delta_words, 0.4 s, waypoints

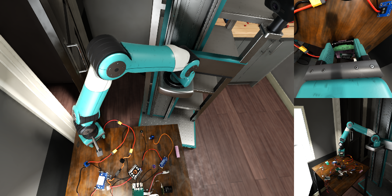R -200 743 209, 2 100 -2, -74 0 -67, 57. Camera 1462, 6 85 53, 100 -7 0

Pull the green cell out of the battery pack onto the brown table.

R right 1 near 2 tipnear 2 tipright 1 close 11
